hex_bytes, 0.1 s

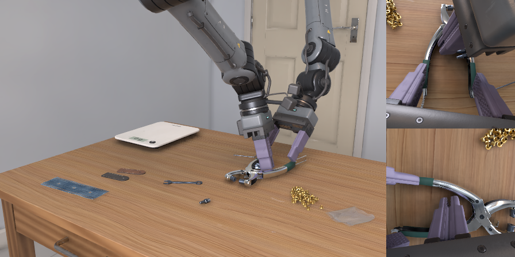R 170 344 917, 21 96 -19, -42 -9 -90, 4. L 208 330 968, -49 73 -47, -69 0 72, 72. Base. Camera 366, 0 27 96, 100 1 0

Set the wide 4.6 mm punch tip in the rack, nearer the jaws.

8187EC80581E807794FFF8008008008008008003BE800800800
